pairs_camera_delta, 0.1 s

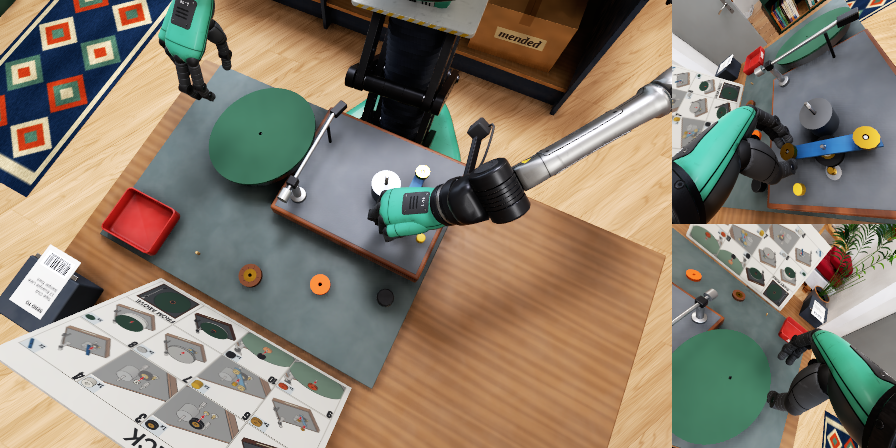R -204 -249 657, 6 29 95, -47 85 -23, 48, tips 15 15 125, 24 79 126, 7 79 125, -10 40 66, -21 39 59. L 108 -8 674, 5 31 95, 99 12 -9, 22, tips 15 -28 125, 24 -64 126, 7 -65 125, -10 -41 66, -21 -39 60. Base. Camera 1588, -6 -30 -95

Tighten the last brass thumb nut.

R: position x=+0 y=+0 z=+0 grip=+1 thumb thumb_x=+0 thumb_y=+0 thumb_z=+0 index index_x=+0 index_y=+0 index_z=+0 middle middle_x=+0 middle_y=+1 middle_z=+0 ring ring_x=+0 ring_y=+0 ring_z=-1 little little_x=+0 little_y=+0 little_z=+0 | L: position x=+0 y=+0 z=+0 grip=-16 thumb thumb_x=+0 thumb_y=+1 thumb_z=+0 index index_x=+0 index_y=+3 index_z=+0 middle middle_x=+0 middle_y=+5 middle_z=+0 ring ring_x=+0 ring_y=+0 ring_z=+0 little little_x=+0 little_y=+0 little_z=+0 | base forward=+0 left=+0 turn_left=+0.0
